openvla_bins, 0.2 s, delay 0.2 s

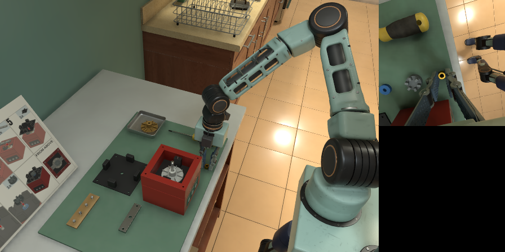R 62 131 1092, -5 74 67, 93 27 -24, 17. Base. Camera 855, 5 -74 -67

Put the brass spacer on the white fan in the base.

125 106 104 128 128 128 0 128 128 128
